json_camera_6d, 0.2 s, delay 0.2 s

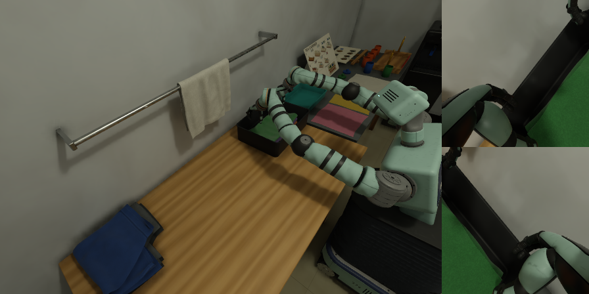R 339 -276 1318, 12 74 66, -80 -32 50, 57, tips 13 5 104, 18 74 105, 3 74 105. L 189 -151 1199, 11 75 66, 66 44 -61, 56, tips 12 -5 105, 18 -74 105, 3 -74 105. Base. Camera 1644, -9 -73 -68
{"right": {"position": [0.339, -0.276, 1.318], "rotation": [-0.587, 0.587, -0.557, -0.801, -0.324, 0.503], "gripper": 0.057, "thumb": [0.013, 0.005, 0.104], "index": [0.018, 0.074, 0.105], "middle": [0.003, 0.074, 0.105]}, "left": {"position": [0.189, -0.151, 1.199], "rotation": [0.743, -0.501, 0.445, 0.660, 0.438, -0.610], "gripper": 0.056, "thumb": [0.012, -0.005, 0.105], "index": [0.018, -0.074, 0.105], "middle": [0.003, -0.074, 0.105]}, "base": [0.000, 0.000, 0.000]}

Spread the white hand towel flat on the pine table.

{"right": {"position": [0.341, -0.276, 1.318], "rotation": [-0.587, 0.587, -0.557, -0.801, -0.324, 0.503], "gripper": 0.057, "thumb": [0.013, 0.004, 0.105], "index": [0.018, 0.074, 0.105], "middle": [0.003, 0.073, 0.105]}, "left": {"position": [0.190, -0.151, 1.199], "rotation": [0.743, -0.501, 0.444, 0.660, 0.438, -0.610], "gripper": 0.057, "thumb": [0.013, -0.005, 0.105], "index": [0.018, -0.074, 0.105], "middle": [0.004, -0.074, 0.105]}, "base": [0.000, 0.000, 0.000]}
